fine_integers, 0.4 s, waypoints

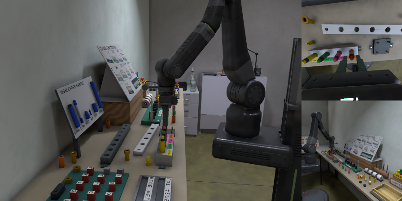R 360 179 108, 0 0 -100, 25 -97 0, 28. Base. Camera 54 1136 437, 35 -91 -23, -93 -36 0
35989,17901,10845,31145,3892,-23,2833,0,0,0

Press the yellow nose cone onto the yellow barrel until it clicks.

35999,20383,14531,31146,3893,-22,3133,-7,18,0
